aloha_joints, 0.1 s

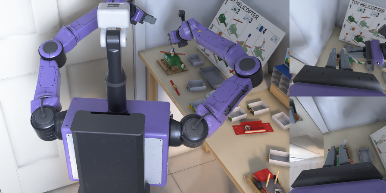R joints 125 45 65 92 85 52 7, 664 -162 130, 66 34 -67, 46 -89 0, 14. L joints 112 13 89 57 99 56 -25, 690 -64 222, 51 -67 -54, -80 -60 0, 14. Torso joints 541. Base. Camera -968 -177 1074, 79 7 -61, 8 -100 0
[1.948, 0.235, 1.557, 0.995, 1.729, 0.982, -0.428, 0.15, 2.187, 0.792, 1.135, 1.608, 1.487, 0.912, 0.119, 0.15, 0.541, 0.000, 0.000, 0.000]

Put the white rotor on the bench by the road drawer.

[1.947, 0.234, 1.557, 0.993, 1.730, 0.982, -0.430, 0.00, 2.202, 0.768, 1.162, 1.538, 1.543, 0.966, 0.029, 0.00, 0.541, 0.000, 0.000, 0.000]
